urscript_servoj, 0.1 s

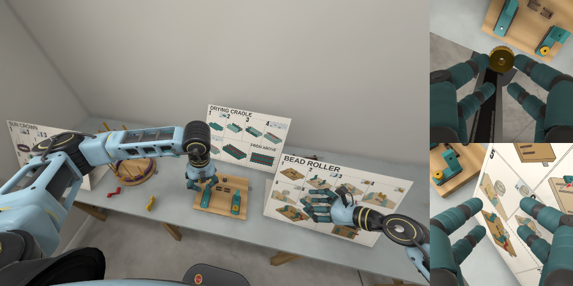R joints -30 54 11 118 -95 47 -138, 419 -271 182, 48 57 -67, 76 -65 0, 38, tips 18 -27 131, 19 27 131, -19 27 131, -19 -27 131. L joints 68 43 -78 121 -106 95 11, 377 112 243, 0 0 -100, 42 -91 0, 23, tips 18 20 131, 19 -19 132, -19 -15 130, -19 15 130. Torso joints 813. Base. Camera 131 15 732, 66 14 -74, 21 -98 0
servoj([-0.5265, 0.9494, 0.1858, 2.0623, -1.6523, 0.8242, -2.4011]) # right
rq_move(168) # right
set_thumb([0.018, -0.027, 0.131]) # right
set_index([0.019, 0.027, 0.131]) # right
set_middle([-0.019, 0.027, 0.131]) # right
set_ring([-0.019, -0.027, 0.131]) # right
servoj([1.1820, 0.7426, -1.3617, 2.1161, -1.8456, 1.6646, 0.1962]) # left
rq_move(202) # left
set_thumb([0.018, 0.020, 0.131]) # left
set_index([0.019, -0.019, 0.132]) # left
set_middle([-0.019, -0.015, 0.130]) # left
set_ring([-0.019, 0.015, 0.130]) # left
set_torso([0.813])
set_base([0.000, 0.000, 0.0000])

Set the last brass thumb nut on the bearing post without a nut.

set_thumb([0.019, -0.028, 0.131]) # right
set_ring([-0.019, -0.026, 0.131]) # right
servoj([1.1734, 0.7423, -1.3701, 2.1124, -1.8588, 1.6548, 0.1941]) # left
rq_move(235) # left
set_thumb([0.018, 0.018, 0.131]) # left
set_index([0.019, -0.016, 0.130]) # left
set_middle([-0.019, -0.017, 0.131]) # left
set_ring([-0.019, 0.017, 0.130]) # left
set_base([0.000, 0.000, -0.0002])
